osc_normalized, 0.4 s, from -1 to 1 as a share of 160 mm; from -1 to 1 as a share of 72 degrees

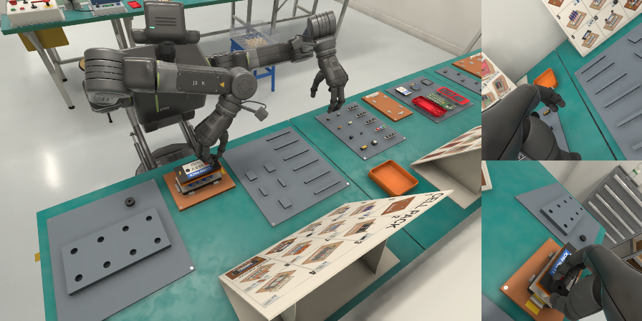R 505 -8 83, 1 1 -100, 17 -99 -1, 17, tips 15 30 124, 24 62 126, 5 63 125, -10 42 56, -22 41 51. L 503 389 147, 0 -1 -100, -100 -1 0, 74, tips 15 -2 124, 24 -91 126, 7 -91 125, -10 -40 66, -21 -39 59. Base. Camera 960 -217 639, -55 37 -75, 50 86 5

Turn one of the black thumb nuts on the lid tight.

[-0.005, -0.007, -0.003, -0.003, 0.006, -0.486, 0.96, 0.000, 0.000, 0.000, 0.000, 0.000, 0.000, 0.000, 0.000, 0.000, 0.000, 0.000, 0.000, 0.000, 0.000, 0.000, 0.001, 0.000, 0.000, 0.000, 0.000, 0.000, -0.53, 0.000, 0.000, 0.000, 0.000, 0.000, 0.000, 0.000, 0.000, 0.000, 0.000, 0.000, 0.000, 0.000, 0.000, 0.000, 0.000, 0.000, 0.000]
